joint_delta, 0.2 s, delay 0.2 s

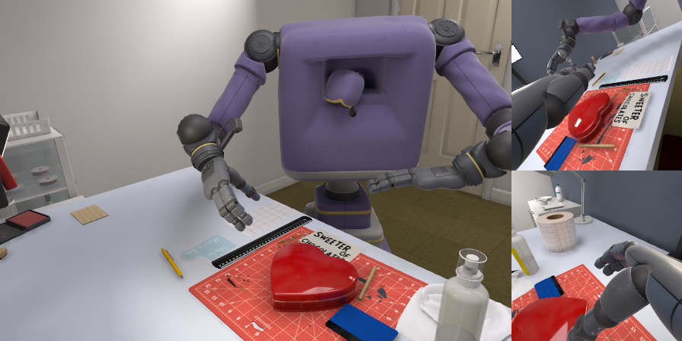R joints 36 30 -11 91 56 -65 33, 599 -257 926, 8 67 -74, 99 -12 0, 83, tips 17 -11 104, 26 92 107, 7 92 107. L joints 51 23 -43 77 96 -73 -55, 498 60 880, -16 -35 -92, -8 94 -34, 26, tips 51 -88 63, 26 -129 85, 7 -129 85. Torso joints 318. Camera 1192 -171 1231, -93 -11 -36, -10 99 -5

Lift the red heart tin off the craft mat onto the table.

R499512508539501492518500 L495509519550481495528501t500500500i500500500m500500500 T457
